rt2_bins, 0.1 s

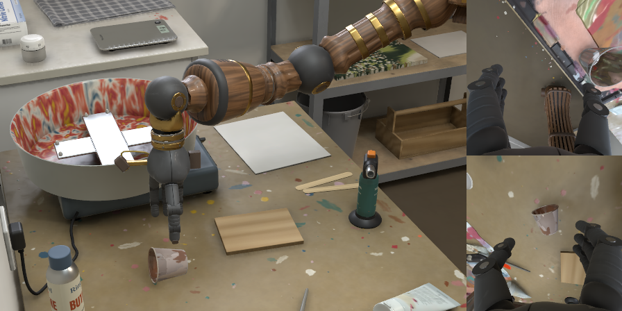R 593 -633 120, 18 8 -98, -79 -58 -19, 101, tips 0 -60 145, 23 58 147, 0 58 147, -23 58 147. L 700 237 175, 0 0 -100, 0 -100 0, 126, tips 0 76 145, 23 -74 147, 0 -74 147, -23 -74 147. Camera 1559 -46 924, -78 -37 -51, -42 91 -1

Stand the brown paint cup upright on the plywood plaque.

0 129 126 127 125 128 135 51 128 128 128 128 128 128 128 128 128 128 128 128 128 128 128 128 128 128 0 128 128 128 128 128 128 128 128 128 128 128 128
